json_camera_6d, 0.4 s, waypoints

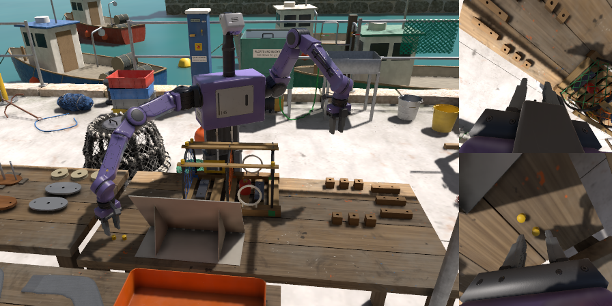R -490 317 1538, 3 88 47, -58 39 -71, 40. L 480 -103 1655, 3 88 47, -94 18 -28, 34. Base. Camera 1033, -2 -89 -46
{"right": {"position": [-0.490, 0.317, 1.538], "rotation": [0.812, 0.254, -0.525, -0.583, 0.392, -0.712], "gripper": 0.040}, "left": {"position": [0.480, -0.103, 1.655], "rotation": [0.329, 0.431, -0.840, -0.944, 0.178, -0.278], "gripper": 0.034}, "base": [0.000, 0.000, 0.000]}

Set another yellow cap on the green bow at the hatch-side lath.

{"right": {"position": [-0.489, 0.348, 1.552], "rotation": [0.806, 0.259, -0.532, -0.592, 0.384, -0.709], "gripper": 0.040}, "left": {"position": [0.479, -0.103, 1.655], "rotation": [0.325, 0.432, -0.841, -0.945, 0.172, -0.277], "gripper": 0.034}, "base": [0.000, 0.000, 0.000]}
